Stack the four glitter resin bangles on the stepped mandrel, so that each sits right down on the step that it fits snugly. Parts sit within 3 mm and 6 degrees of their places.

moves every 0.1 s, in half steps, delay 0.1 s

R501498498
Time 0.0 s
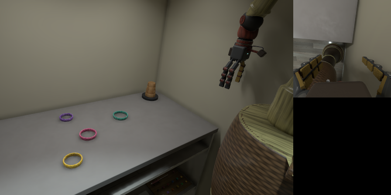C525 R610567455500600500571500571132e615417390

R502498496
R505496498 B501502500
R510496498 B503503500
R512496498 B504505500
R516498498 B505506500
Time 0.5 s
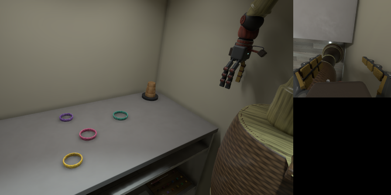C525 R610567456500600500571500571132e615417390

R520498500 B506508500
R525496498 B508509500
R527496498 B509510500
R529496499 B510511500
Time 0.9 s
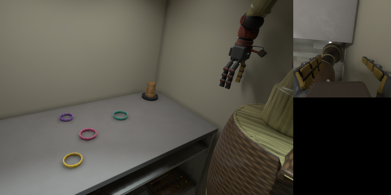C525 R610567456500600499571500571132e612417390

R530498500 B510512500
R533498499 B510513500
R535498500 B511513500
R535496500 B511513501
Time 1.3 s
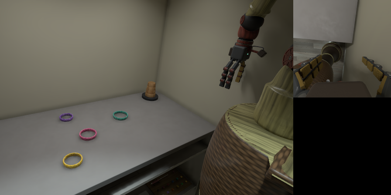C525 R610567456500600499571501571132e608417390

R534496501 B511513501
R533498499 B510513500
R533498499 B510513500
R531496498 B510512500
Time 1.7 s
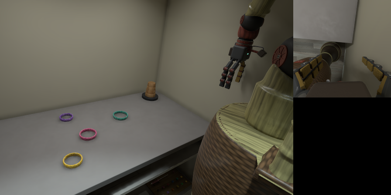C525 R610567456500600499571501571132e604417390

R529496499 B510511500
R524496499 B508510500
R522498500 B507509500
R520496498 B506507500
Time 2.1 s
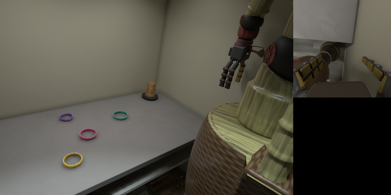C525 R610567456500600499571501571132e600417390

R517496496 B505506500
R512496498 B504504500
R507498499 B503503500
hold
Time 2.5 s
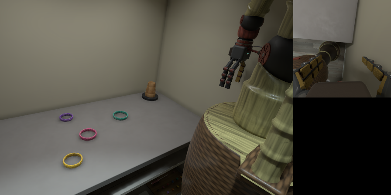C525 R610567456500600499571500571132e597417390

hold
hold
hold
R483504499500500500473
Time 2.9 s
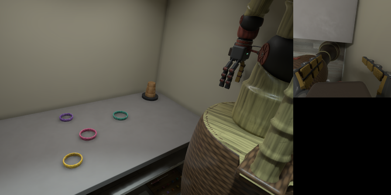C525 R610567456500600499571500571132e597417390

R462514503
R435528509
R414536513
R400542516
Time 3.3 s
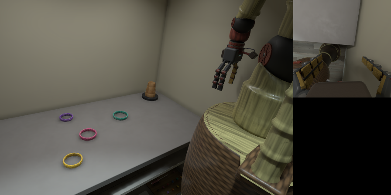C525 R601571457501600499571500571128e595419394

R393544516
R392544515
R392544515
R393544517
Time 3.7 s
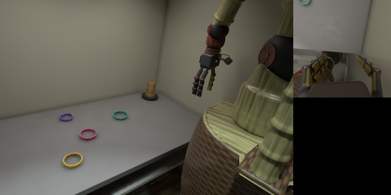C525 R579581461502600499571500571105e586424403

R393546517
R391546517
R391544517
R392544515
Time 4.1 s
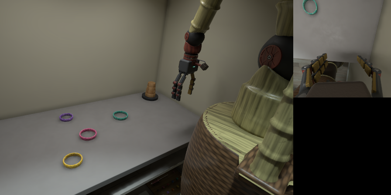C525 R557591465502600499571500571105e575431412

R393544517
R393546517503500503500
R392544519
R393546517
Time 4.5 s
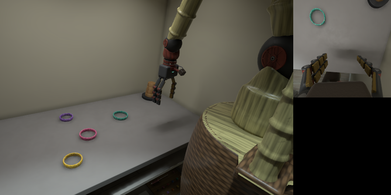C525 R535601469501600500571499571105e561441420

R393546517
R393546517
R393546517
R394546518
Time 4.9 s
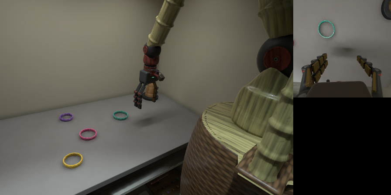C525 R513611473501600500571499570105e547452425

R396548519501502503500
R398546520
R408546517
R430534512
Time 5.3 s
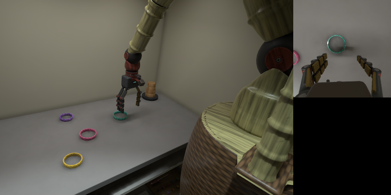C525 R492621476502600500572499570105e533466428

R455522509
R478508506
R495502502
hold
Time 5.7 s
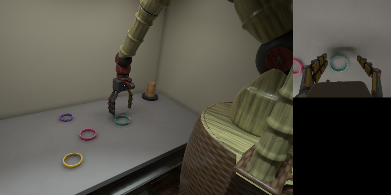C525 R483626478501600500572499570105e527474429

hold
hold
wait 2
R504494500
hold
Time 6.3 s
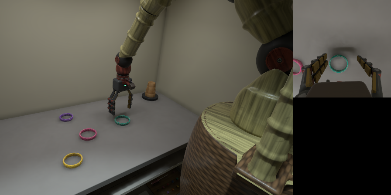C525 R483626478500600500571500570105e527474429

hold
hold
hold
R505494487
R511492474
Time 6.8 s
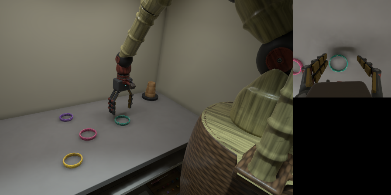C525 R483626478500600500572500570105e527474429

R516488461499498502500
R519490456
R516498463
R512506477
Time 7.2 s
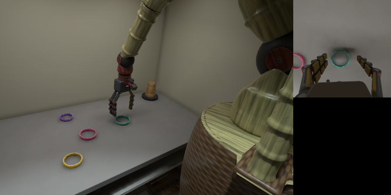C525 R486625471500600500571500570105e528470426

R506506492
R503504497
hold
hold
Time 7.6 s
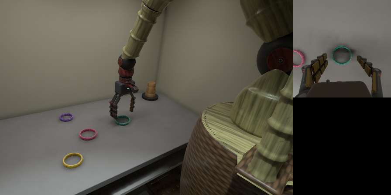C525 R487626468500600500571500570105e528470425

hold
hold
hold
R502506501
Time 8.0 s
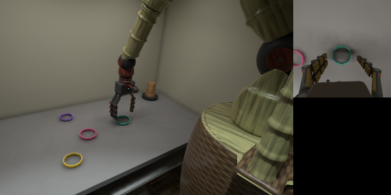C525 R487626468500600500571500571105e528470425

R500518500500500500473
R501530498
R501532498
R503528497
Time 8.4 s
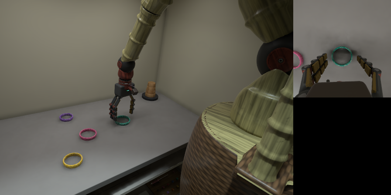C525 R487630468500600500571500570105e527473426

R503518499
R504508500
hold
hold
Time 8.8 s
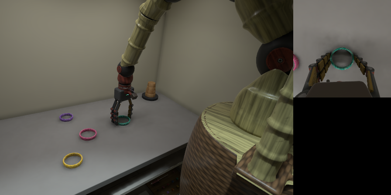C525 R487635468500600500571500571085e526476427

hold
R507488514500500500492
R517478531
R528460557
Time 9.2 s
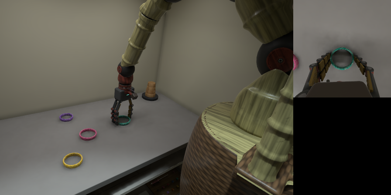C525 R487634469500600500571500571084e526476428

R540448574
R542440590
R547440594
R546442596
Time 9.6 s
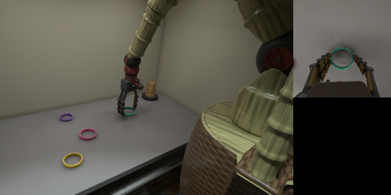C525 R494626483499600499571501571084e533472433

R547444594
R546446596
R548448596503502499500
R547450598
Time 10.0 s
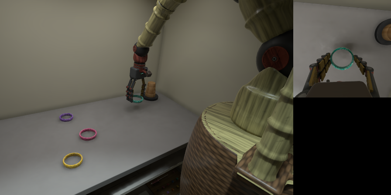C525 R503615503500600499571501571084e542470440

R549454599
R548460601
R548464601
R548474601
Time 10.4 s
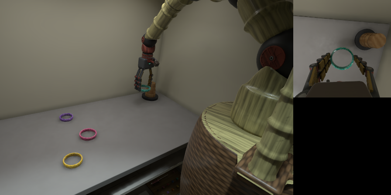C525 R512606524500600500571500570084e549473447

R549480599
R542490585
R533496566
R521500542
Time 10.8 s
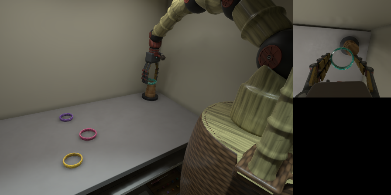C525 R522602544500600499571501570084e555484456

R511500520
R504498506
R502496501
hold
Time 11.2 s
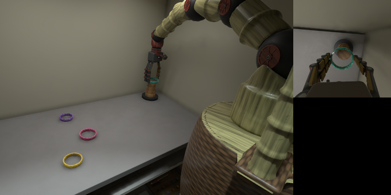C525 R525603551500600500571500570084e556490459

hold
hold
R502496496
hold
hold
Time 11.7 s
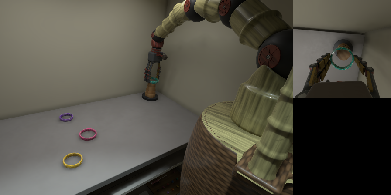C525 R525603551500600500572500570084e556490460

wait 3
R499494493
hold
R499494493
hold
hold
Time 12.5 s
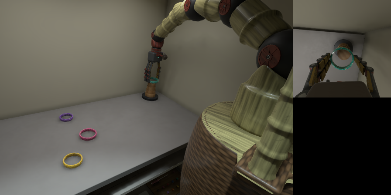C525 R525603551500600500572500570084e556490459

R500498500
R500500504
R501506509
R499512513
